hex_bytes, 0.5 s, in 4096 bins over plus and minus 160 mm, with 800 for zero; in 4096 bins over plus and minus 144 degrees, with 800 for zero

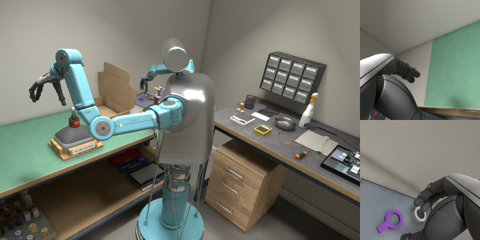R -192 806 1983, -1 100 0, -52 -1 85, 51, tips 15 14 124, 24 80 126, 7 80 125. L -471 489 970, 0 100 0, 99 0 -13, 96, tips 15 12 123, 21 -106 124, 4 -106 125. Base. Camera 909, 6 47 88, 99 -12 0

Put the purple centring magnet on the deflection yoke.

7DF91C7FF7FE80471A76F800800800800800800800800800800800800800800800000800800800800800800800800800800800800
